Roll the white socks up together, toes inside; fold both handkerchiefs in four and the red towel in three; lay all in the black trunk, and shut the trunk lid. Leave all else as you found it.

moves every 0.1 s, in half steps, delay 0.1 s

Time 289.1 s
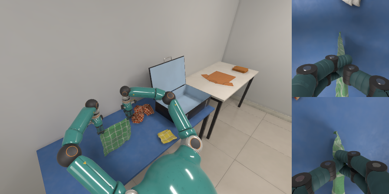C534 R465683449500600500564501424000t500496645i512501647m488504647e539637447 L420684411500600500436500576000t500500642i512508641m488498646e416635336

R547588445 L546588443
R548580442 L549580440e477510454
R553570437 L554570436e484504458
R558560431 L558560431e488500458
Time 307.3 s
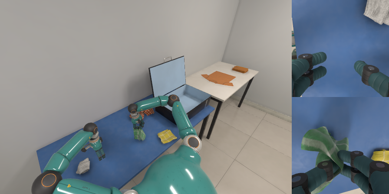C534 R489717458520597515578475558000t500493645i512504646m488504646e551651457 L422704384500600500435500576039t500529646i512472646m488472646e407639311

R576506580512498486500
R577508581510498485500
R577506581510496485500
R577506581513496484500e546504503
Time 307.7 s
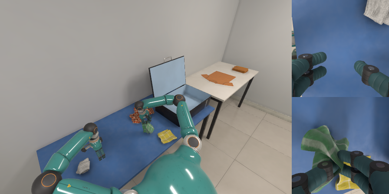C534 R504718474528593522574464557000t500493645i512504646m488504646e560652459 L422704384500600500435500576039t500529646i512472646m488472646e407639311

R578506579513498484500e545502501
R577506578512498486500e542506502
R576506580512498486500e539512502
R571508575512498486500e536510501
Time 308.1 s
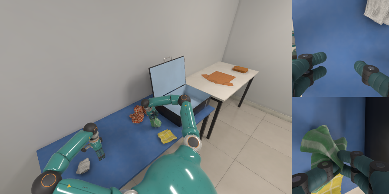C534 R523719494539587532567450554000t500493645i512504646m488504646e572654460 L422703384500600500435500576039t500529646i512472646m488472646e407639311

R562514564513498484500e522508500
R533524540513498484500
R503536511513498484500
R474546484513498484500
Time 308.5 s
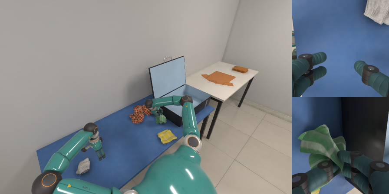C534 R532723503547580539561439551000t500492645i512503646m488504646e574656460 L422704384500600500435500576039t500529646i512472646m488472646e407639311

R455554465515498485500
R446558456514500487500
R445558453510500489500
R448556457506500492500
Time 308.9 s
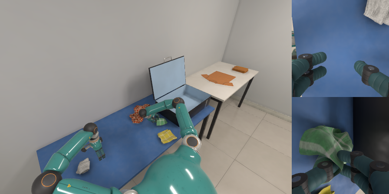C534 R522735496554570546554429545000t500492645i512503646m488504646e560661462 L422704384500600500435500576039t500529646i512472646m488472646e407639311

R453552460505500496500
R456550463
R460544468
R477526479500500500500
